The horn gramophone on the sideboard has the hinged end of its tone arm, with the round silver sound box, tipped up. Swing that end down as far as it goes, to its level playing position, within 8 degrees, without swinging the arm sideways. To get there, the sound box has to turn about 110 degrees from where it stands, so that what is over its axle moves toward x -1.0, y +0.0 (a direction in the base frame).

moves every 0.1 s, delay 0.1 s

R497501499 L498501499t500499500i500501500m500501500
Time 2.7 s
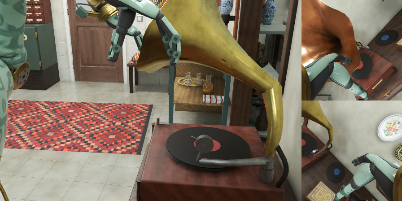C522 R497529372500600500599500485081t513490603i518589604m503590605e427503348 L484547450500600500401500515081t513510603i518411604m503411605e431500412

L493501505498497499500t500491501i500509501m500509500
L485502515495493497500t500489501i500513501m500512500
L481505522493490495500t500486501i500513501m500512500
R497501499 L481508525491487494500t500488500i500512500m500512500e501496517
L485512524490486493500t500488500i500511500m500512500e509499516
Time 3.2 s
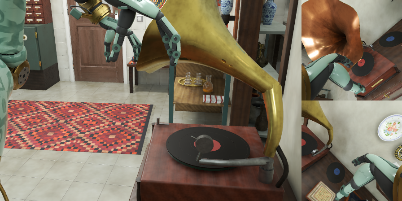C522 R497529372500600500599500485081t513490603i518589604m503590605e427503348 L479549457506599492400506503061t513497605i518425606m503423605e429498416

L489516521490486493500t500488500i500510500m500512500e513502516
L494519518491486494500t500498500i500500499m500501500e515504517
L499521515491487494500t501487498i500507499m500504499e517506517
R498502498 L502524511491487494500t500498500i500504500m500505500e517506517
L504526508491486494500t500497500m500505500
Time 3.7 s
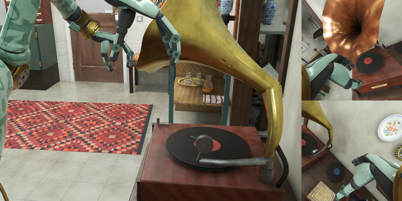C522 R497529372500600500599500485081t513490603i518589604m503590605e427503348 L476558467523595476404517476035t513483604i518436605m504434605e435499426

L508527505490486494500t500498500i500502500m500501500
L511528502490486493500t501480495i500512497m500505498
L514528497490486493500t500499500i500502500m500501500
L516528493490486494500t499505501i500497501
L518528488491486494500t499510502m500499501
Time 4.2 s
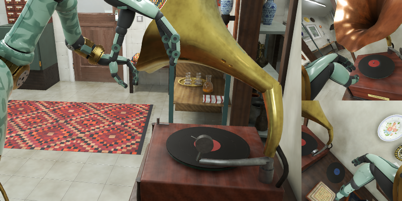C522 R497529372500600500599500485081t513490603i518589604m503590605e427503348 L484573468541585467417520448020t513475603i518444605m504440605e442503436

L520527485491486493500
L521526480490486493500i500499500
L522524476490486493500
L523521472490486493500
L523519467490486493500
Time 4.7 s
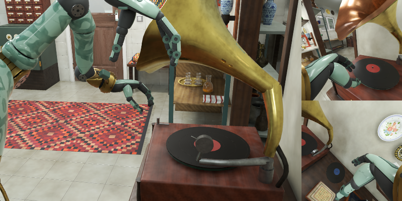C522 R497529372500600500599500485081t513490603i518589604m503590605e427503348 L496587458559573466436517425031t512482604i518439606m504439605e453512435

L523516461491487493500
L522513457491487493500
L521509455490487494500
L519505454491488494500
L516502454492489494500e496504478
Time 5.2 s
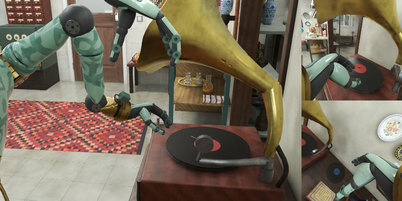C522 R497529372500600500599500485081t513490603i518589604m503590605e427503348 L510593436575559471458509409031t512482604i518439606m504439605e458520419

L514499456492490495500e499503492
L511498463494492496500e500502496
L507497471495494497500e501503497
L503498482e501502500
L501499493499499499500
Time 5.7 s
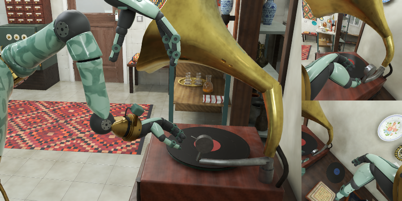C522 R497529372500600500599500485081t513490603i518589604m503590605e427503348 L517592416583550477474500404031t512482604i518439606m504439605e457523412

hold
hold
hold
hold
hold
L497501500
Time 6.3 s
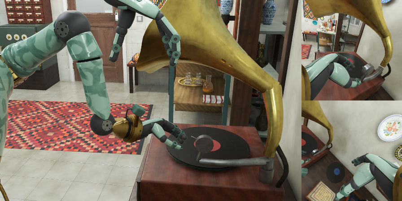C522 R497529372500600500599500485081t513490603i518589604m503590605e427503348 L517592416584550477474500403031t512482604i518439606m504439605e457523412

hold
hold
L500500499
L511500498
L523500497
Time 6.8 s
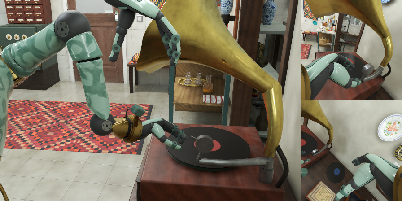C522 R497529372500600500599500485081t513490603i518589604m503590605e427503348 L518592415584550477474500403031t512482604i518439606m504439605e457523412

L526500497
L523500497
L517500498
L510500498
L503500499
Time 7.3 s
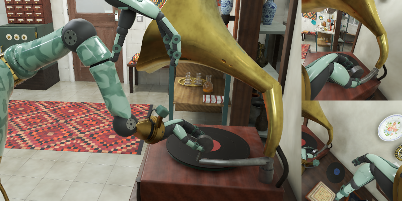C522 R497529372500600500599500485081t513490603i518589604m503590605e427503348 L531592414584550478474500403031t512482604i518439606m504439605e460527413

hold
L498500500
hold
Lt500496500i500505500m500504500
Lt500495500i500506500m500505500
Lt500495500i500506500m500505500
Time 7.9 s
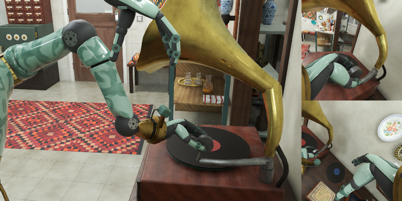C522 R497529372500600500599500485081t513490603i518589604m503590605e427503348 L531592414584550477474500403029t512482604i518440606m504440605e460528413

Lt500495500i500506500m500505500
Lt500496500i500506500m500505500
Lt500496500i500506500m500505500
Lt500496500i500505500m500505500
Lt500496500i500501499m500505500
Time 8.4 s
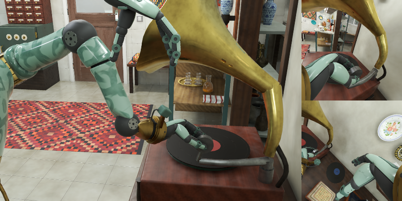C522 R497529372500600500599500485081t513490603i518589604m503590605e427503348 L531592414584550477474500403014t513474605i518448606m504448605e460528413

Lt500501500m500505500
Lt500496498i500506498m500501499
Lt501490497i499510498m500502498
Lt501485495i499512496m500503497
L497500499m500504498
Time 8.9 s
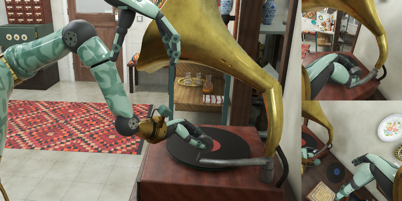C522 R497529372500600500599500485081t513490603i518589604m503590605e427503348 L531592414584550478474500403011t513474604i518450606m503450605e461528413

L493499499i500511496
L488499500
L482500501
L477503501
L476507501
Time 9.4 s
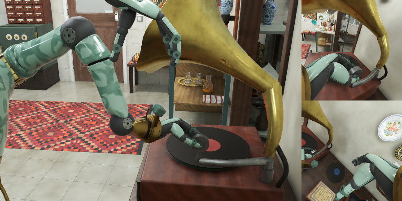C522 R497529372500600500599500485081t513490603i518589604m503590605e426503348 L527592415584550478474500403010t513473604i519451606m503451605e459526413

L477512501
L480517501
L483520500
L488522499e509517504
L493521499e510518507
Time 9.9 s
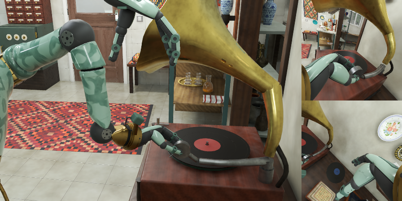C522 R497529372500600500599500485081t513490603i518589604m503590605e427503348 L516598416584549478474500403010t513473604i519450606m503451605e460528411

L496518499
L498514498
L499508498
hold
L499502498500500501500
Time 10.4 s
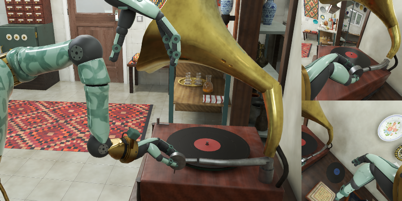C522 R497529372500600500599500485081t513490603i518589604m503590605e427503348 L515606416584549478474500403010t513472604i519450606m503451605e463536412

hold
hold
L499501498t500490497i498509497m500503499
L499500498t500497499i499503499m500501499
Lt500501500i500499500m500499500
Lt500502500i501498500m500498500
